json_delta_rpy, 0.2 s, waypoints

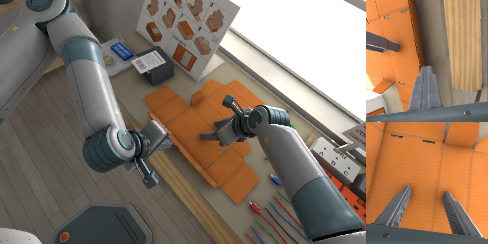R 689 12 19, 1 43 -90, 100 -1 0, 64. L 529 62 58, 55 0 -83, -83 1 -55, 0. Base. Camera 389 -88 601, 37 29 -88, 74 -67 9

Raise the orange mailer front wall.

{"right": {"position": {"x": -1.9, "y": 0.8, "z": -12.2}, "rotation": {"roll": -0.4, "pitch": 0.1, "yaw": 0.3}, "grip": 0.51}, "left": {"position": {"x": 23.9, "y": 2.6, "z": 1.4}, "rotation": {"roll": -0.1, "pitch": -0.9, "yaw": 0.0}}, "base": {"forward": -0.1, "left": 0.0, "turn_left": 0.0}}
